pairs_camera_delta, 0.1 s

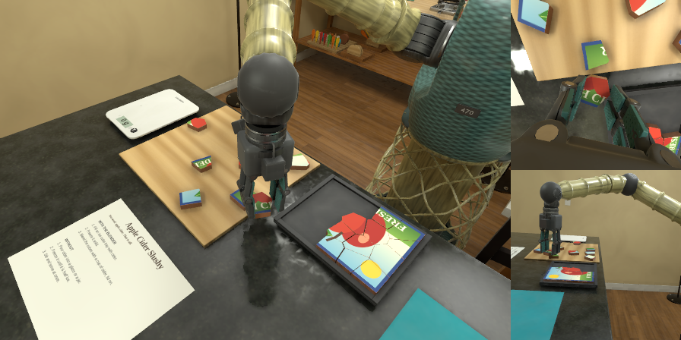R 14 55 588, -2 74 67, 95 -20 24, 44. Camera 505, 0 -73 -68

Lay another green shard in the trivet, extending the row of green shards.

position x=+33 y=-4 z=+2 rotation rx=+0.1 ry=-14.0 rz=-13.6 grip=-4
